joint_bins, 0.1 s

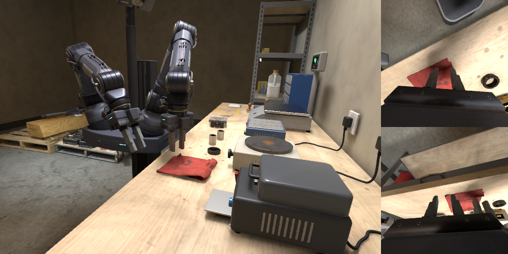R joints -45 67 9 56 -10 46 -28, 469 324 72, 13 49 -86, -98 19 -4, 31. L joints 28 11 0 106 -22 56 42, 365 419 48, -1 0 -100, -86 52 0, 30. Torso joints 496. Camera 1036 672 321, -92 -28 -27, -30 95 3

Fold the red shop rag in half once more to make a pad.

128 128 128 128 128 128 128 72 124 128 125 129 127 126 156 70 128
